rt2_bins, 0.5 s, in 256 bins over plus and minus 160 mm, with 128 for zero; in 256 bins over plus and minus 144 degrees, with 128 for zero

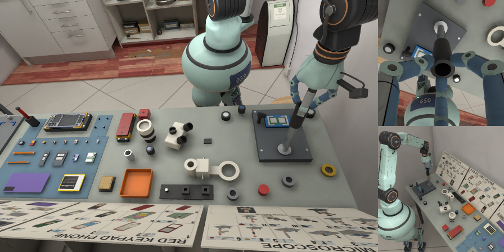R 436 -195 1072, -2 -1 -100, -72 -70 2, 27, tips 0 -19 146, 20 11 146, -20 12 146. Base. Camera 549 -637 1514, -52 34 -79, 67 73 -13

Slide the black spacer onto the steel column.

0 128 128 88 128 128 128 233 128 128 128 128 128 128 128 128 128 128 128 128
